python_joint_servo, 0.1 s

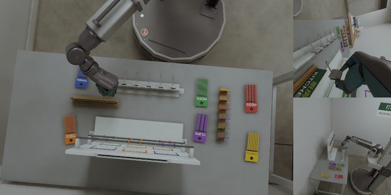R joints 26 80 144 52 -85 -152, 684 -135 900, 62 16 -77, -26 96 0, 6, tips 15 26 122, 16 63 122, 7 32 71, -8 28 65, -17 31 57. Torso joints 668. Base. Camera 757 50 2066, -9 -3 -99, -34 94 0
arm.servo_j([0.458, 1.404, 0.144, 0.909, -1.484, -2.658])
arm.gripper.move(0.006)
arm.move_thumb(0.015, 0.026, 0.122)
arm.move_index(0.016, 0.063, 0.122)
arm.move_middle(0.007, 0.032, 0.071)
arm.move_ring(-0.008, 0.028, 0.065)
arm.move_little(-0.017, 0.031, 0.057)
torso.move(0.668)
base.move(0.000, 0.000, 0.000)

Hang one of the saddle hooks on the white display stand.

arm.servo_j([0.410, 1.456, 0.170, 0.910, -1.482, -2.582])
arm.gripper.move(0.000)
arm.move_thumb(0.016, 0.041, 0.117)
arm.move_index(0.017, 0.049, 0.120)
arm.move_middle(0.007, 0.033, 0.070)
arm.move_ring(-0.008, 0.028, 0.062)
arm.move_little(-0.016, 0.031, 0.058)
